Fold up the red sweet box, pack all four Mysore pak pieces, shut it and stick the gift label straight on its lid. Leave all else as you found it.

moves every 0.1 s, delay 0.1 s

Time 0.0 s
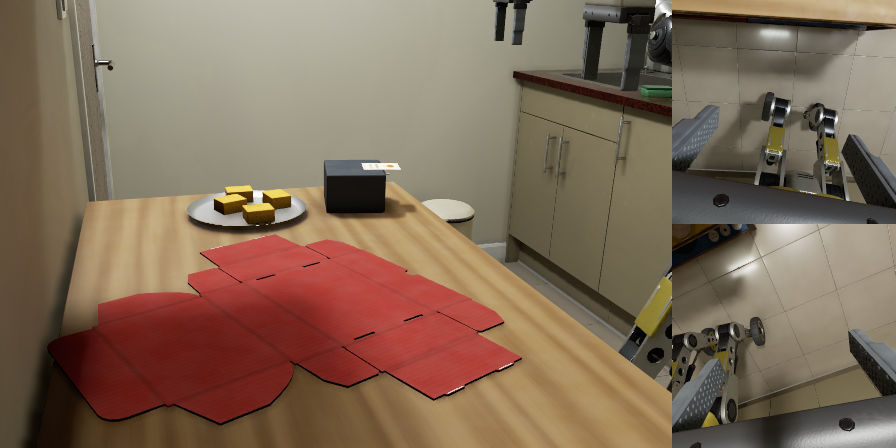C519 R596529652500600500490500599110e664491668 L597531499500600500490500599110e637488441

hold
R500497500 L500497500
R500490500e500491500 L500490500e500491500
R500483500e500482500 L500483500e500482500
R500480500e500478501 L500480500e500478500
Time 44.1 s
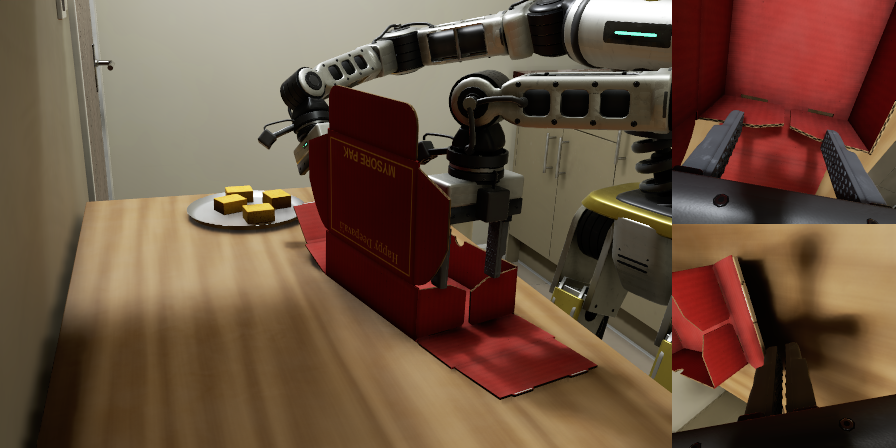C519 R503586527530579446462562569010e534530609 L542584448498600499588502547070e608523418

R506493487483500491500
R507497485488500493530
R509498482493500496500
R510498480498500499525
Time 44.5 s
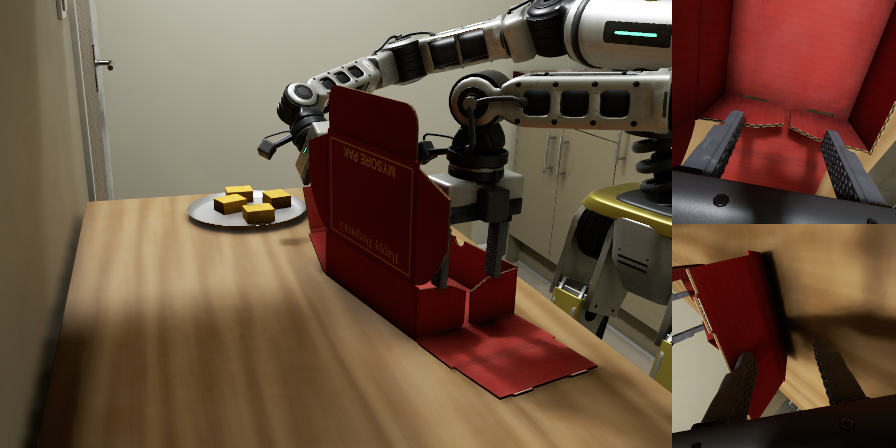C519 R506583522538561431470579553051e535535609 L542584448498600499588502547070e608523418

R512497477
R514497474500500500507
R515498471499500499500e495500490
R515500470497500498500
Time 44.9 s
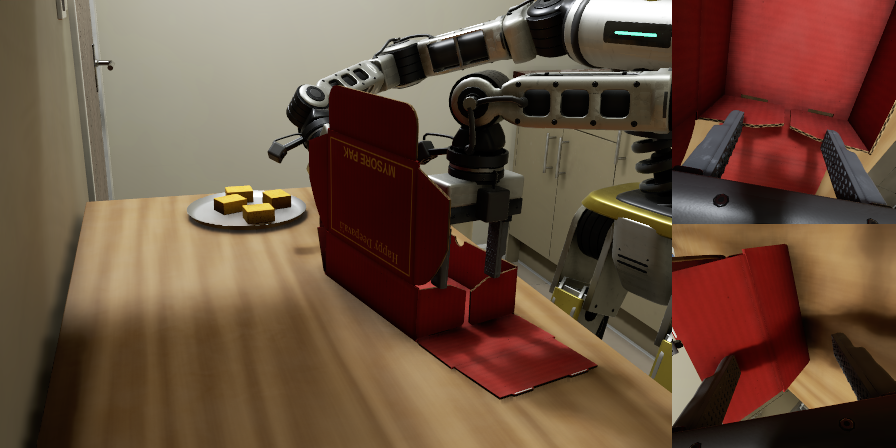C519 R512582512539560430471580552082e534536607 L542584448498600499588502547070e608523418

R512499475497500498500
R509498482498500499490
R507498485
R507501486501500500477
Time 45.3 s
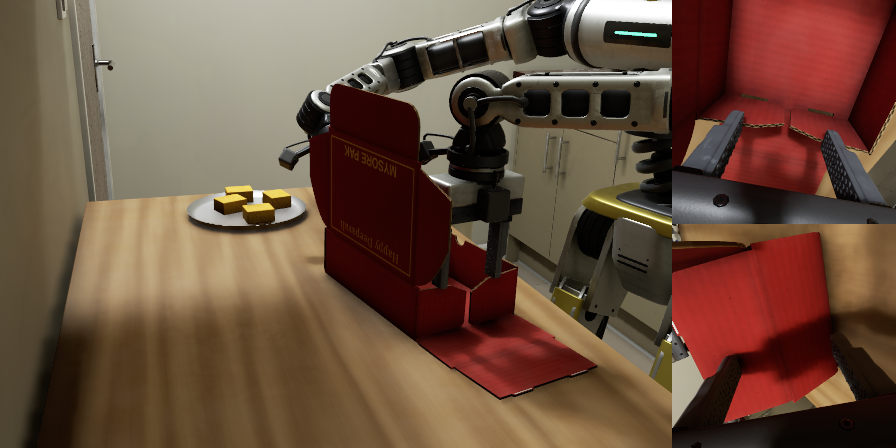C519 R517581503540556427473583549072e533538603 L542584448498600499588502547070e608523418

R507504486508500504500
R506506488517499508500
R505506490523499512500
R504506492527500514500
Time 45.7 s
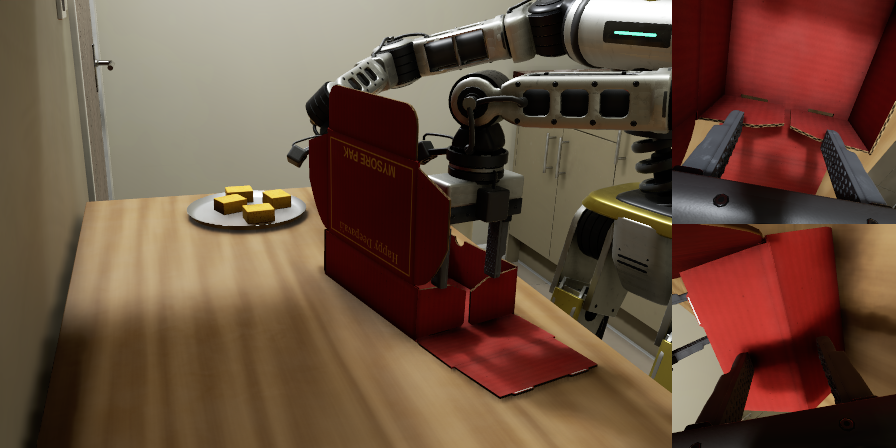C519 R519582498535570437466572561057e530535598 L542584448498600499588502547070e608523418

R503507494528500515500e486472466
R501507495526500514497e488474461
R500505497517500509500
hold
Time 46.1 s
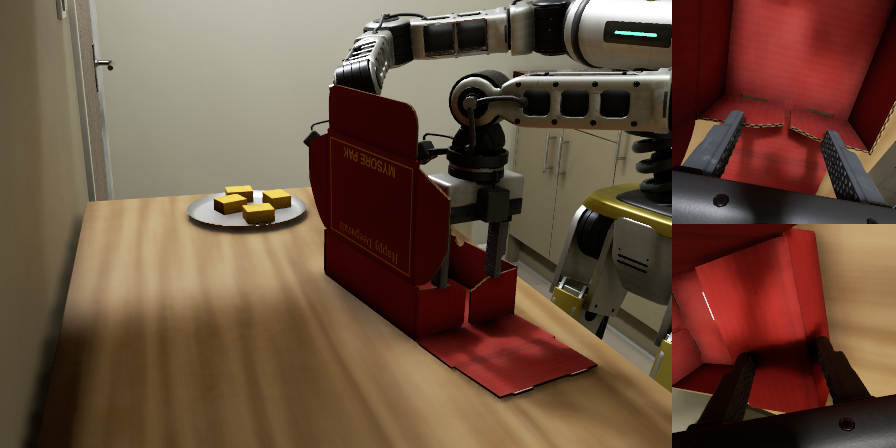C519 R521584496518593467455537581055e525525585 L542584448498600499588502547070e608523418

R499502500502500501500
hold
hold
hold
R495508499502501513500
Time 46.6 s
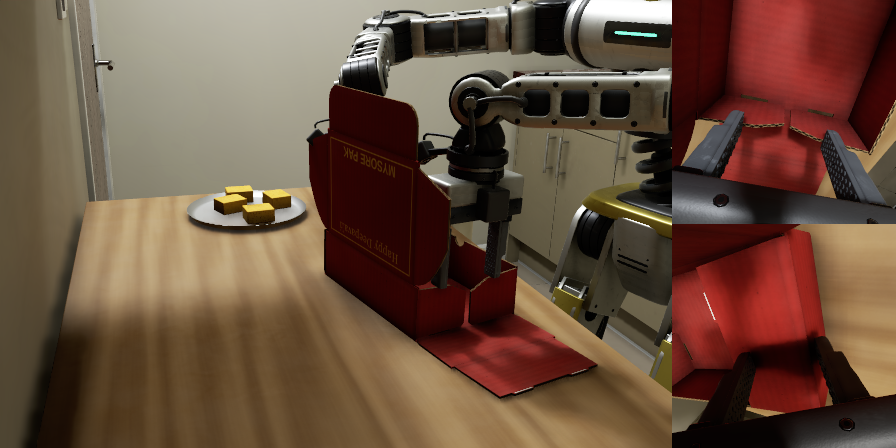C519 R521584496516594470454534582054e525523582 L542584448498600499588502547070e608523418

R492513498504502525500
R491514498505502526500
R492514499506503522493
R491515502505505522500
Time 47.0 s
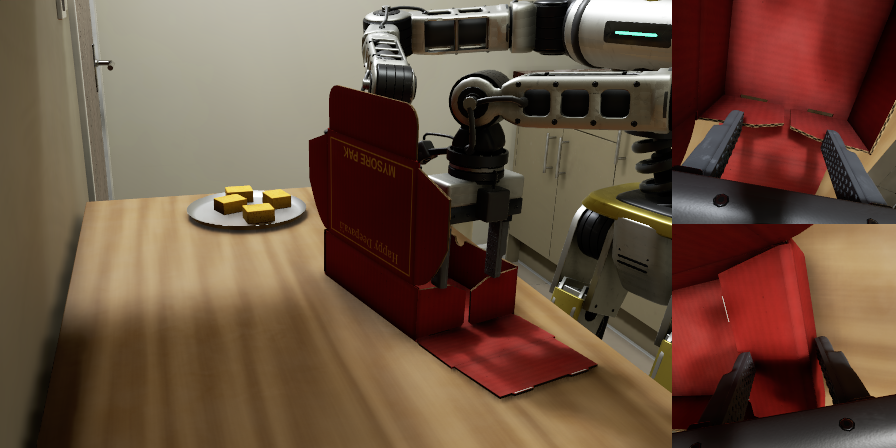C519 R519587495491596473449518584054e524521580 L542584449498600500588502547070e608523418

R489514503503505523488
R488512505498504522500
R488509504492502521496
R488504504491500517500
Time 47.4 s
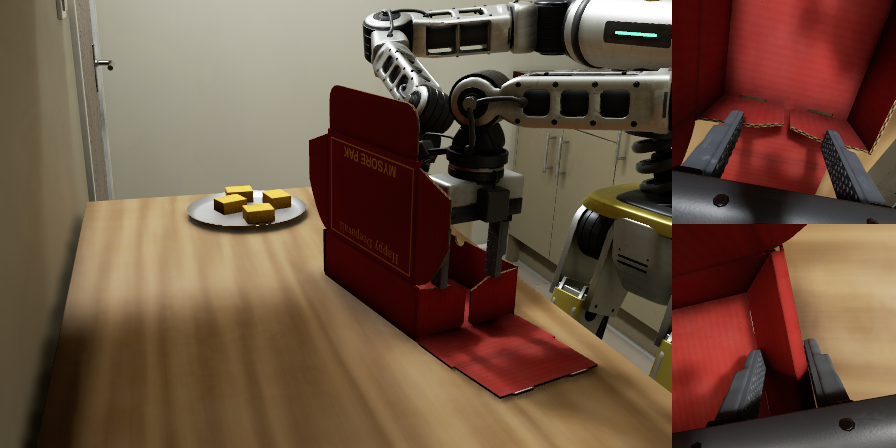C519 R516592496460589477451500587036e524522576 L542584449499600500588501547070e608523418

R490500502494500512475
R493499501497500507500
R495500501e500498500
hold
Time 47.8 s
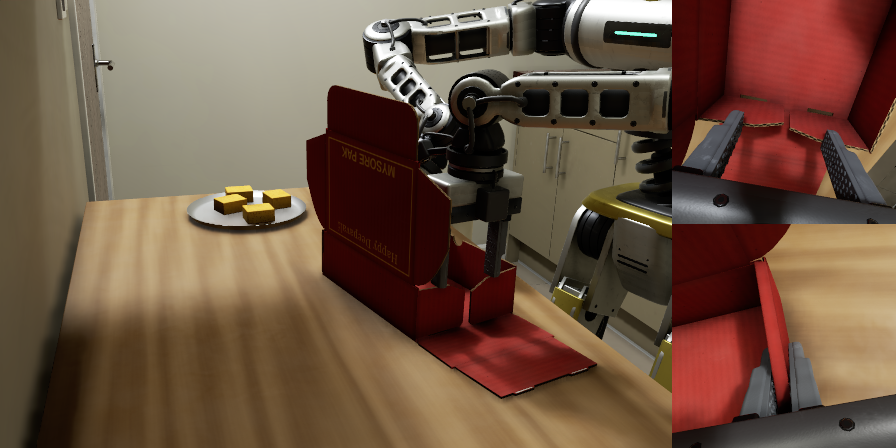C519 R512593497444577468451501587009e525526580 L542584449499600500588501547070e608523418

hold
R498501499500501500497
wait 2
R498507499
R498513499
